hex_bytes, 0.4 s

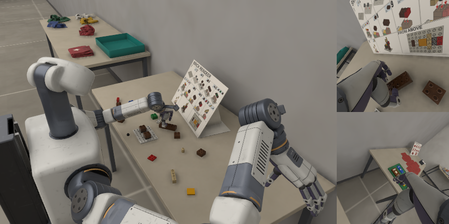R 292 525 455, 0 100 0, 80 0 -60, 96, tips 15 -12 123, 21 106 124, 4 106 125, -13 107 122, -28 104 102. L -21 827 1212, 0 100 0, -39 0 -92, 25, tips 17 -19 106, 17 -75 107, 6 -43 74, -10 -40 66, -22 -39 60. Base. Camera 853, -1 53 85, 100 2 0

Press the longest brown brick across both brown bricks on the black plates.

800800800800800800000800800800800800800800800800800800800800800800801807865800800800D3D8007DF80080084E800800800800800800800800800800800800800
